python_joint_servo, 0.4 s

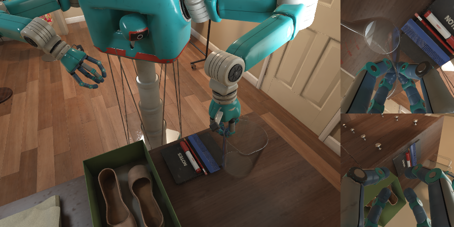R joints 78 42 -68 109 105 -53 6, 370 24 248, -15 65 -74, 39 73 56, 32, tips 0 -23 123, 22 0 123, 0 22 123, -22 0 123. L joints 66 91 -72 110 -92 82 -13, 400 469 185, 1 16 -99, 66 -74 -11, 1, tips 0 7 122, 7 0 122, 0 -7 123, -7 0 123. Torso joints 581. Camera 824 478 663, -65 -28 -71, -36 93 -3
right.servo_j([1.359, 0.741, -1.187, 1.909, 1.832, -0.933, 0.104])
right.gripper.move(0.032)
right.move_thumb(0.000, -0.023, 0.123)
right.move_index(0.022, 0.000, 0.123)
right.move_middle(0.000, 0.022, 0.123)
right.move_ring(-0.022, 0.000, 0.123)
left.servo_j([1.150, 1.581, -1.265, 1.925, -1.606, 1.429, -0.232])
left.gripper.move(0.001)
left.move_thumb(0.000, 0.007, 0.122)
left.move_index(0.007, 0.000, 0.122)
left.move_middle(0.000, -0.007, 0.123)
left.move_ring(-0.007, 0.000, 0.123)
torso.move(0.581)

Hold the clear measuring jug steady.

right.servo_j([1.061, 0.796, -1.171, 2.001, 1.767, -0.662, 0.038])
right.gripper.move(0.033)
right.move_index(0.023, 0.000, 0.123)
right.move_middle(0.000, 0.023, 0.123)
right.move_ring(-0.023, 0.000, 0.123)
left.servo_j([1.210, 1.435, -1.256, 2.126, -1.636, 1.513, 0.090])
left.gripper.move(0.000)
left.move_thumb(0.000, -0.015, 0.104)
left.move_index(-0.024, 0.000, 0.095)
left.move_middle(0.000, 0.025, 0.094)
left.move_ring(0.024, 0.000, 0.094)
